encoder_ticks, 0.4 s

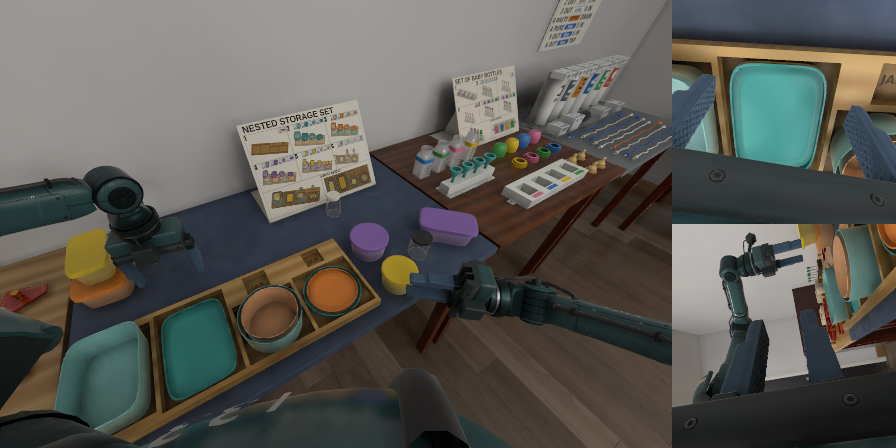R joints 65 43 -105 83 11 56 138, 429 -46 165, -9 100 1, 0 1 -100, 27. L joints 69 88 -85 111 83 -75 59, 353 438 137, 0 0 -100, 57 -82 0, 102. Torso joints 420. Base. Head 15 43. Camera 109 21 593, 71 19 -68, 25 -97 0
2793,2533,850,2993,2169,2683,3621,27,2829,3048,1080,3311,2996,1198,2718,102,420,0,0,2048,2216,2538

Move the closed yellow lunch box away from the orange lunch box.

2793,2533,850,2993,2169,2683,3621,27,2820,3075,1115,3088,3069,1185,2524,102,420,0,0,2048,2216,2538
